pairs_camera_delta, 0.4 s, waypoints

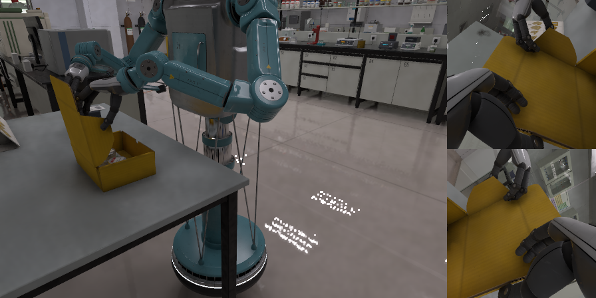R -478 -144 919, -22 98 -2, 19 2 -98, 49, tips 15 14 125, 21 77 125, 3 77 125. L -338 -78 767, -44 87 22, 86 48 -17, 48, tips 14 -14 125, 21 -78 126, 3 -76 125. Base. Camera 1247, -1 -91 -41

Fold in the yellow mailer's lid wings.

R: position x=+17 y=+7 z=-18 rotation rx=-0.7 ry=+1.9 rz=+0.4 grip=-3 thumb thumb_x=+2 thumb_y=+4 thumb_z=-1 index index_x=+0 index_y=-1 index_z=+0 middle middle_x=+0 middle_y=+1 middle_z=+0 | L: position x=-16 y=-9 z=+18 rotation rx=+0.6 ry=-1.8 rz=-0.2 grip=-2 thumb thumb_x=+3 thumb_y=-3 thumb_z=-1 index index_x=+0 index_y=+0 index_z=+0 middle middle_x=+0 middle_y=-2 middle_z=+0 | base forward=+0 left=+0 turn_left=+0.0
